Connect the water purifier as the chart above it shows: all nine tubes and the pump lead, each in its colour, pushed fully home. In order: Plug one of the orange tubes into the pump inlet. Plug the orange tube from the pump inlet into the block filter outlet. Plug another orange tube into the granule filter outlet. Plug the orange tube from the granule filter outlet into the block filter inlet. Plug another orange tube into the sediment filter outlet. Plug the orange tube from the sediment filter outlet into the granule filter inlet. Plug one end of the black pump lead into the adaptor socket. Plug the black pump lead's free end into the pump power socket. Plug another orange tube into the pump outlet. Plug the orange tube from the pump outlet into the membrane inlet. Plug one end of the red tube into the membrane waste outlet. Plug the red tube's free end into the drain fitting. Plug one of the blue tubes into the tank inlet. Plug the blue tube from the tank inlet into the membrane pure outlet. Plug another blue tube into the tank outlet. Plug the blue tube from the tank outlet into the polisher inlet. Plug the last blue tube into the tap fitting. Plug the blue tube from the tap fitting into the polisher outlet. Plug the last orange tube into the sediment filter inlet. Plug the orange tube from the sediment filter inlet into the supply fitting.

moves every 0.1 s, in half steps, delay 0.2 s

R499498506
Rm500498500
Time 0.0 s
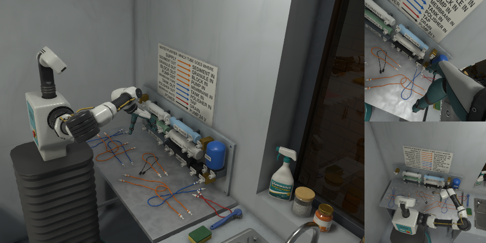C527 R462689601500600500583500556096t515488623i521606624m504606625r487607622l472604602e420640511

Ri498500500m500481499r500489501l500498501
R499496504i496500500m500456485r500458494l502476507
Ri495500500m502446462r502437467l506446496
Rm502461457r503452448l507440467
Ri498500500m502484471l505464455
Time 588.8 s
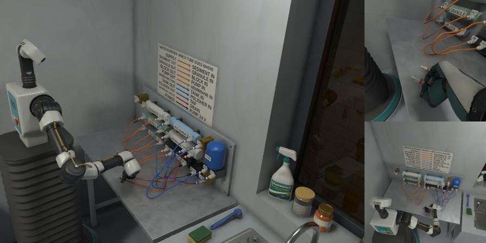C527 R431785629459591507517500598000t517537606i519554608m507544565r490540558l479540553e390719553

R498490502m500501498r500501499l500501499
hold
Rr499501499l500501499
R500498502r499501499
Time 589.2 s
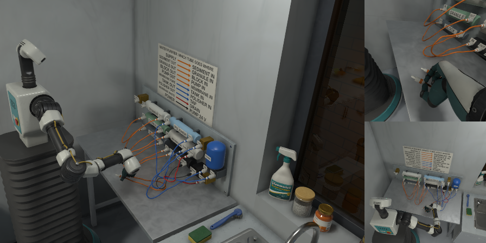C527 R431783629459591507517500598000t517537606i519554608m507545563r490541557l478541551e391717552

R497496505r499502499
R488488518503500505500
R476476536504502509500
R465456556505504515500
R460438569504506521500
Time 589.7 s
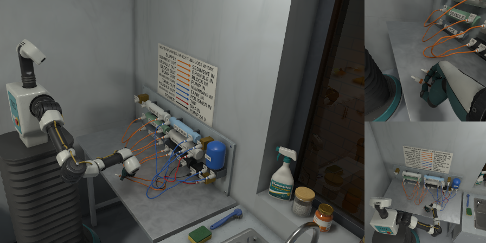C527 R429782631457590509518499598000t517537606i519554608m507545562r489543556l478542551e390718553

R462422572503506523500
R465416566499508522500
R471410559495510523500t501507497i501493497
R474406554493512523500t501508496i502492496
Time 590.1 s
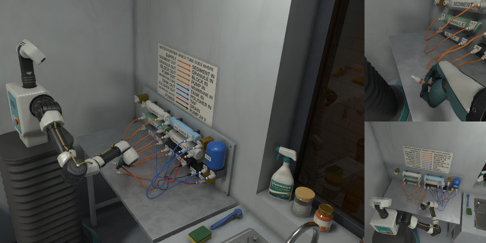C527 R421768645444582513522500598000t517537606i519554608m507545562r489543556l478542551e392721556

R479400551492512519500t501509495i502491495
R482398547490514516500t501511494i502490494
R484398544490516516500t501512494i500489493
R485398540491518514500
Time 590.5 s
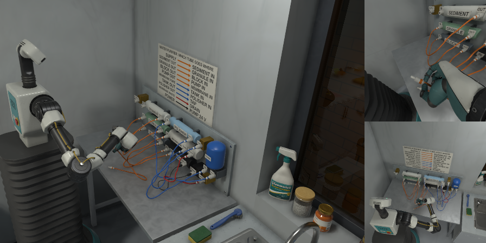C527 R415747656434574514530509595000t518536606i522553608m507545562r489543556l478542551e397720561

R488392538491520514500
R490392535491522512500
R491394533494524511500
R491392531495526511500
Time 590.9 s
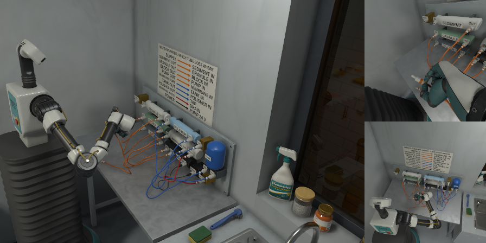C527 R413722665429567519543520588000t518537606i519553608m507545562r489543556l478542551e405718567

R494392529497528512500
R494390527499530514500t501510495i502491495
R494392525503530515500t501511494i502490494
R495390523504530517500t501510495
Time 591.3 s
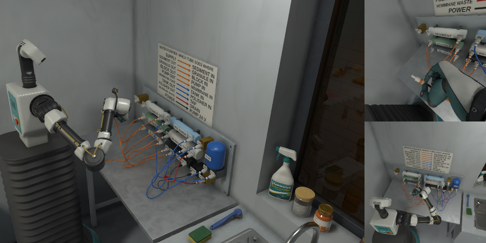C527 R411699671429562533558527577000t517537606i519553608m507545562r489543556l478542551e412714576

R495390521508530520500t501507497i501494497
R495390521509530523500t501506497i501495497
R496392520511528525500i501494497
R498392518511528527500
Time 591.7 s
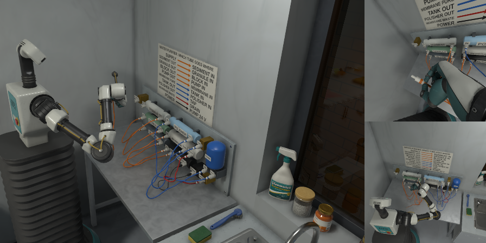C527 R411679676430552549569531565000t517537607i519553608m507545562r489543556l478542551e420709586

R499396514512524527500
R497406512513520525500
R496424507510514521500t501508496i502493496
R497442505507510516500t501506497i501494497
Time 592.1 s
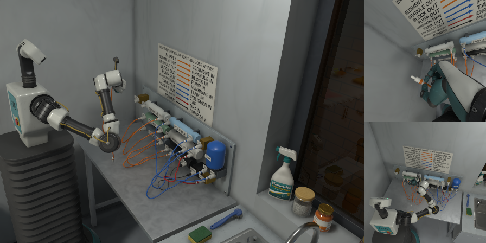C527 R411656679433534566574540554000t517537607i519553608m507545562r489543556l478542551e425702598

R497462503504506509500
R495478503503502505500
R495488503
hold
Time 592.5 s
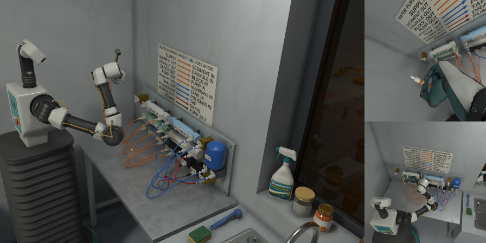C527 R411645680435524572573545551000t517536607i519553609m507545562r489543556l478542551e427698603

hold
hold
hold
hold
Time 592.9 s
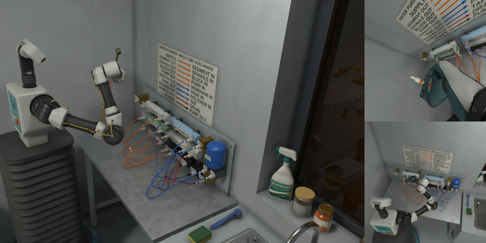C527 R411645680434523572573545552000t517536607i519553609m507545562r489543556l478542551e427698604

hold
R497498503
hold
hold
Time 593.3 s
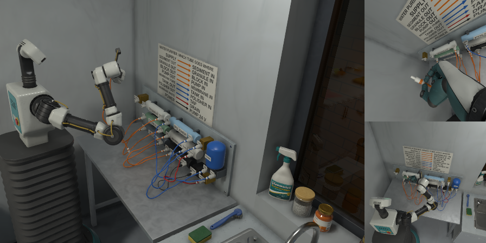C527 R411645681434523572573545552000t517536607i519553609m507545562r489543556l478542551e427698604

R496496501
hold
hold
hold
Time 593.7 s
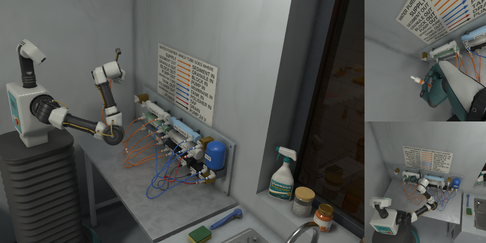C527 R411645681434523572573545552000t517536607i519553609m507545562r489543556l478542551e427698604

hold
hold
hold
hold
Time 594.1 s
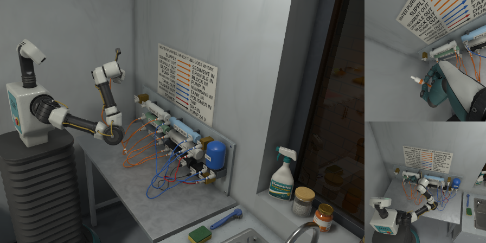C527 R411645681434523572573545552000t517536607i519553609m507545562r489543556l478542551e427698604

hold
hold
hold
hold
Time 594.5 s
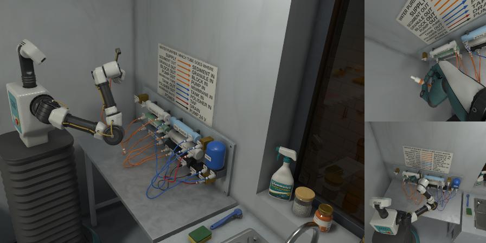C527 R411645681434523572573545552000t517536607i519553609m507545562r489543556l478542551e427698604

hold
hold
hold
hold
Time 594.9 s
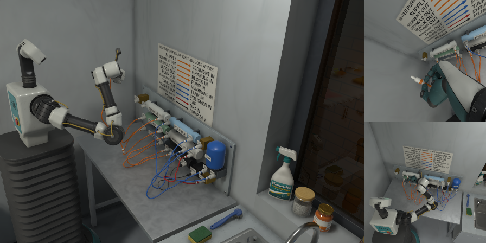C527 R411645681434523572573545552000t517536607i519553609m507545562r489543556l478542551e427698604

hold
hold
hold
hold
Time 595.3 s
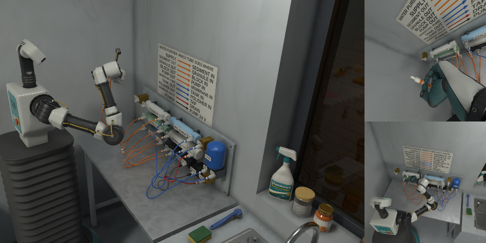C527 R411645681434523572573545552000t517536607i519553609m507545562r489543556l478542551e427698604

hold
hold
hold
hold
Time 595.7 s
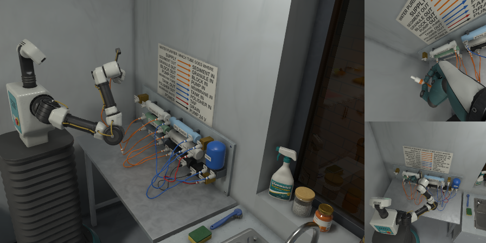C527 R411645681434523572573545552000t517536607i519553609m507545562r489543556l478542551e427698604

hold
hold
hold
hold
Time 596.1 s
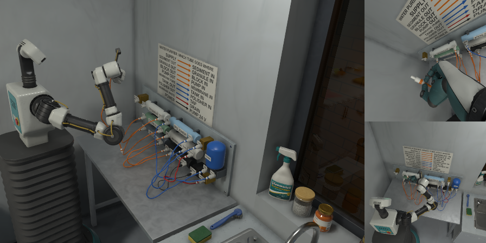C527 R411645681434523572573545552000t517536607i519553609m507545562r489543556l478542551e427698604

hold
hold
hold
hold
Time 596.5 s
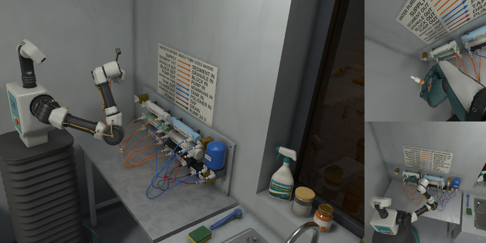C527 R411645681434523572573545552000t517536607i519553609m507545562r489543556l478542551e427698604

B500501503
B500505512
B500511526
B500518540
B500523552
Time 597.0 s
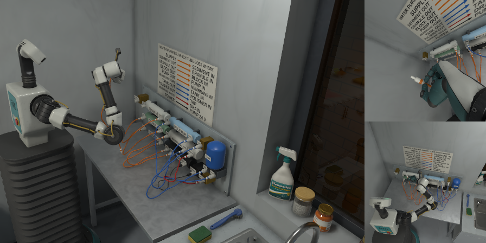C527 R409645685432523569570545555000t517536607i519553609m507545562r489543556l478542551e427699611

B499527562
R495498505500502500500 B499530568
B499531572
R497496497 B499530570
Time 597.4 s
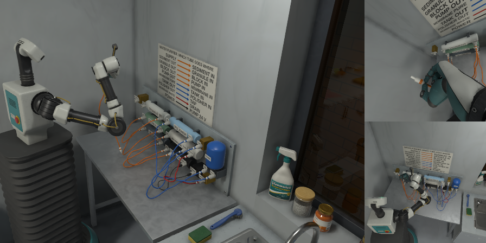C527 R390645711420523556560545566000t517536607i519553609m507545562r489543556l478542551e422699640

B499529567
B499527562
B499523553
B500518541
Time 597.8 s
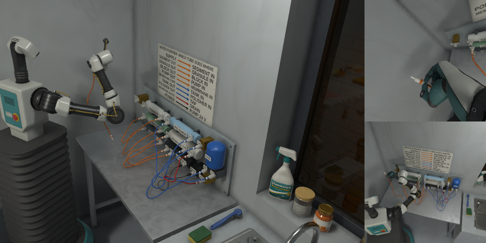C527 R369645731412523541547545576000t517536607i519553609m507545562r489543556l478542551e412698669

B500512528
B500505513
hold
hold
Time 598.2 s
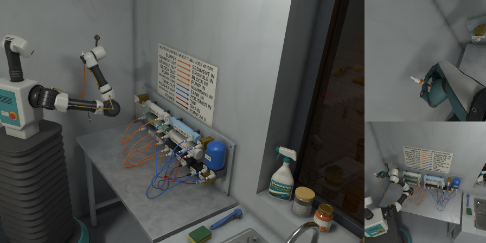C527 R353645742408523531538545581000t517536607i519553609m507545562r489543556l478542551e406698681

hold
hold
hold
hold
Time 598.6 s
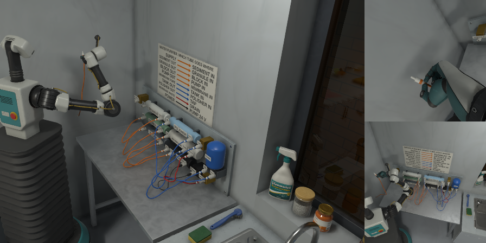C527 R355645741408523531538545581000t517536607i519553609m507545562r489543556l478542551e406699682

hold
hold
hold
hold
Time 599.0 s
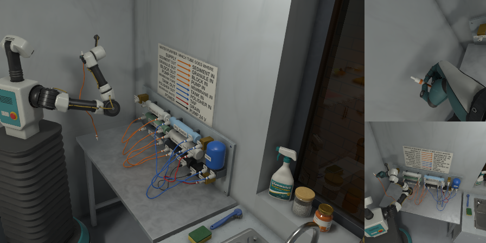C527 R354645742408523531538545581000t517536607i519553609m507545562r489543556l478542551e406699682

R494496501
hold
hold
hold
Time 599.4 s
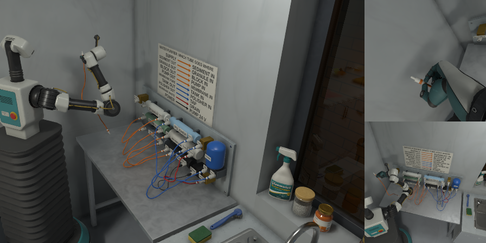C527 R354645742408523531538545581000t517536607i519553609m507545562r489543556l478542551e405699683

hold
hold
hold
R500518498495498497500
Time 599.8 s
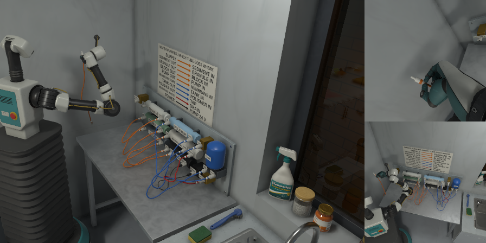C527 R354645741408523531538545581000t517536607i519553609m507545562r489543556l478542551e406699682

R507544495489496495500
R516572491483494494500
R525592489479494495500
R527602488474492498500i501494496
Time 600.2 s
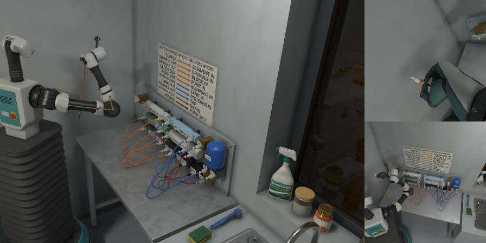C527 R355652741408526528538549579000t517536607i519553609m507545562r489543556l478542551e408701674

R529604490471494502500t501508496i502493496
R533600491469500501500t501509495i502492495
R539598492470504498500t501510494i501491494
R547594492471510494500t501511494i501490493
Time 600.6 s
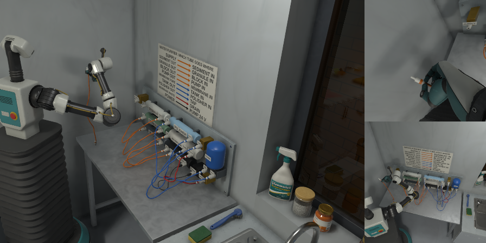C527 R363677738407531517534566567000t518537607i521553608m507545562r489543556l478542551e411705657

R555590492472516490500t501512493i500489493
R559586492470522485500
R562582495470528485500
R566578498472538486500
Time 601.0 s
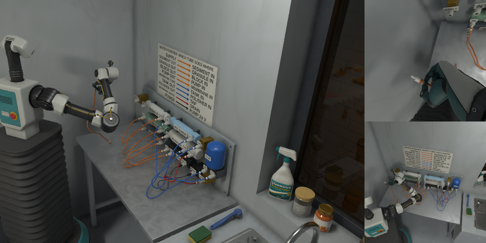C527 R374695736410539518542575551000t517537606i519553608m507545562r489543556l478542551e411706648

R565568502474546486500
R561556503481554486500
R554544508486558487500
R549532511494560490500
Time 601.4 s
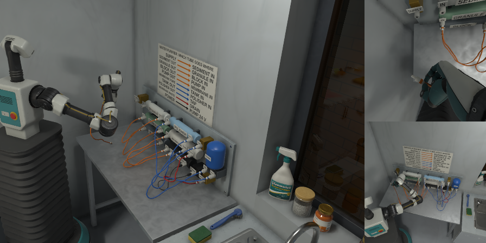C527 R389712737422552535560577520000t517537606i519553608m507545562r489543556l478542551e409710644

R546528514499562496500
R544526514502562500500
R544524516505560503500
R549524521508560508500t501510495i502490495
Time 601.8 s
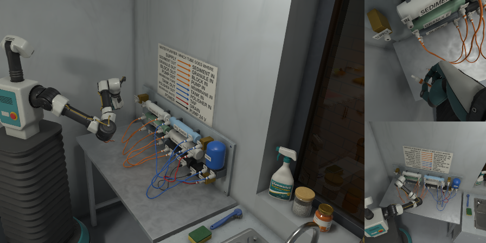C527 R401720740446557562566575488000t517537606i519553608m507545562r489543556l478542551e405717643

R553526528509558514500t501509495i502491495
R563530540509554523500t501510495i502490494
R569532548509550526500t502512494
R558526543507538522500t502511495
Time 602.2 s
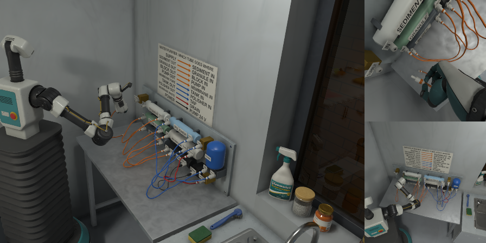C527 R414726745473549583549581467000t517537607i519553608m507545562r489543556l478542551e398727649

R540516531505526515500t502512494i502489493
R526504520t502512493
R515498514500504502500t502510494i502490494
R508494508t501507496i501493496
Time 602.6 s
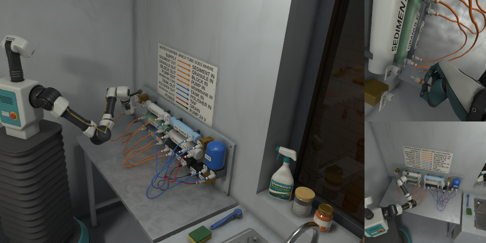C527 R426732754488543589527588461000t517537607i519553608m507545562r489543556l478542551e395730659

R503496503t501506497i501494497
hold
R498496500
hold
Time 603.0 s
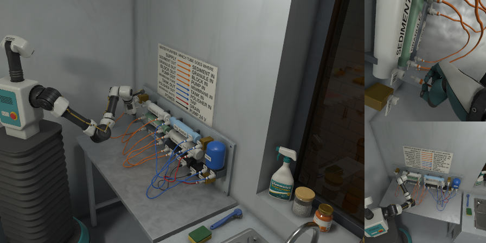C527 R428732755488543589526588461000t517537607i519553609m507545562r489543556l478542551e394730661

hold
hold
hold
hold
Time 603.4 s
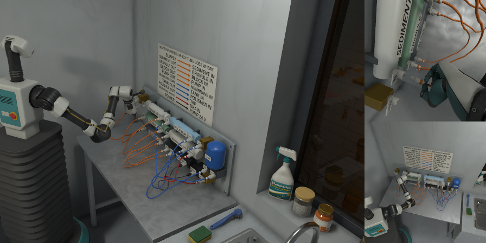C527 R428732756488543589527588461000t517536607i519553609m507545562r489543556l478542551e394730661

hold
hold
hold
hold
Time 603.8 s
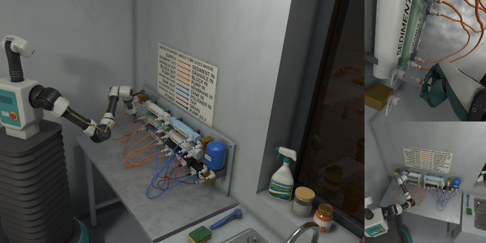C527 R428732756488543589527588461000t517536607i519553609m507545562r489543556l478542551e394730661

hold
hold
R498496500
hold
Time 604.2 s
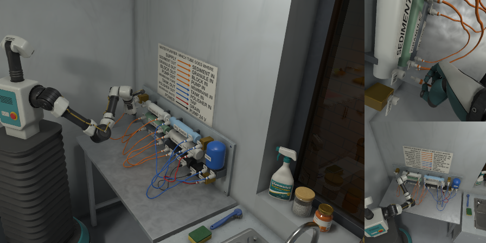C527 R428732756488543589527588461000t517536607i519553609m507545562r489543556l478542551e394730661

hold
R498500508
R498506520
R501506525
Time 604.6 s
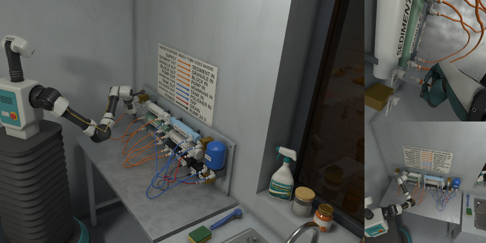C527 R428732756488543589527588461000t517536607i519553609m507545562r489543556l478542551e394730662

R508500518
R512494509
R512492503
R510494502
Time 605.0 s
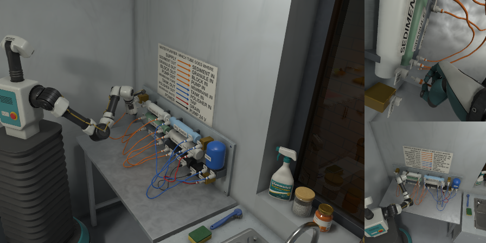C527 R430733760488543589527588461000t517536607i519553609m507545562r489543556l478542551e392730668

R505494503
R502494502
Ri501493496
Rt501508496i501492495
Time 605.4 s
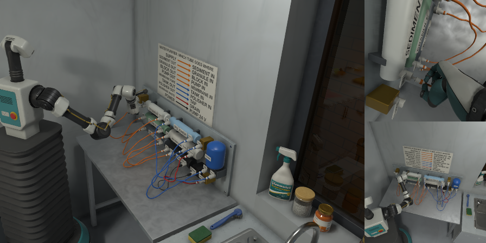C527 R432733761488543589527588461000t517537607i519553609m507545562r489543556l478542551e392730669

Rt501509495i502491494
Rt501510495i502490494
Rt502511494i503489493
Rt502512493i502488492
